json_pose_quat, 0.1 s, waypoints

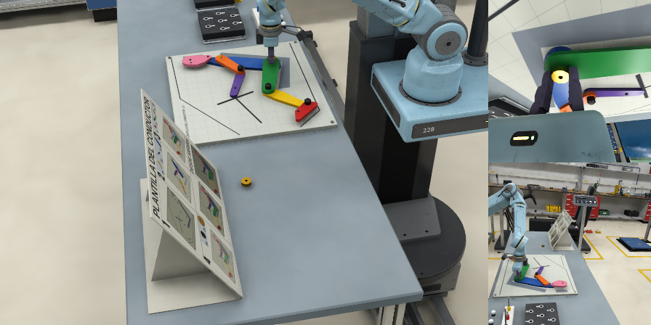R -212 -387 48, 0 0 -100, 99 -17 0, 25. Base. Camera 1469 -709 1061, -76 10 -64, 17 98 -5
{"arm": {"position": [-0.212, -0.387, 0.048], "rotation": [0.000, -0.764, -0.645, -0.002], "gripper": 0.025}, "base": [0.000, 0.000, 0.000]}

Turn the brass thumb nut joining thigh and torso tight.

{"arm": {"position": [-0.218, -0.396, 0.046], "rotation": [0.001, -0.976, -0.218, -0.005], "gripper": 0.000}}
